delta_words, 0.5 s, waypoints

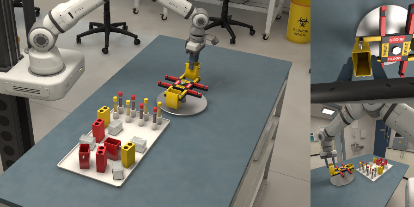R 198 936 1846, -5 100 3, -47 0 -88, 35. Base. Camera 1093, 2 53 85, 100 -3 0

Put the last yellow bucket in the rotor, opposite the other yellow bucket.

R left 4 down 50 away 3 tipnear 2 tipright 3 close 35 B500500500
